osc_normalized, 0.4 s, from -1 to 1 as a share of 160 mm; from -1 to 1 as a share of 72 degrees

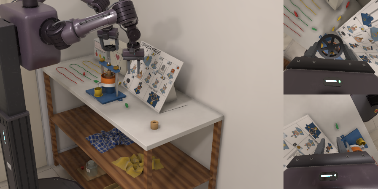R 487 -228 213, 0 0 -100, -77 64 0, 36. L 530 39 267, 21 13 -97, 53 -85 0, 79. Base. Camera -760 -1754 1040, 58 68 -44, 76 -65 0

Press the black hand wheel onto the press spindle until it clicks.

[-0.001, -0.002, 0.000, 0.000, 0.000, 0.000, 0.34, -0.256, -0.242, -0.022, -0.001, 0.002, -0.087, -0.25, 0.000, 0.000, 0.000]
